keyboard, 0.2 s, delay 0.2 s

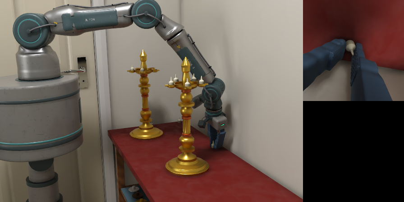R 241 504 1383, 6 96 28, -40 -23 89, 15. Base. Camera 520, -1 22 97, 100 3 0

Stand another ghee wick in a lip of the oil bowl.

> a17 r36 w19 j1 x4
